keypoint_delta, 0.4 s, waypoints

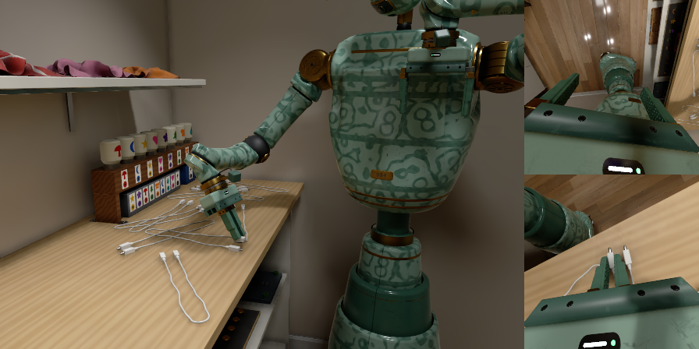R -61 378 966, 44 87 -23, -47 0 -88, 11. L 355 54 846, 0 100 0, -83 0 56, 110. Base. Camera 412, 0 22 97, 100 0 0

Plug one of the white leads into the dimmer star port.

R494486529482498459482498485 L500499501 B500500500
